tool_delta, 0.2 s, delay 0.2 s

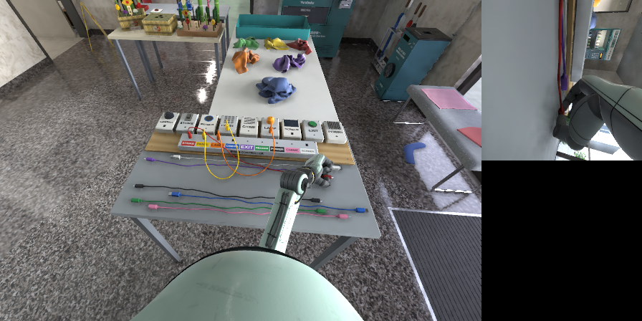R 353 671 465, 82 57 -4, 9 -6 99, 2, tips 22 40 128, 25 69 130, 8 53 84, -14 48 75. Base. Camera 678, 0 77 63, 100 0 0

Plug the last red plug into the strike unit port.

R498500492500501500498t501506498i501494498m500500493r500501495 B500500500
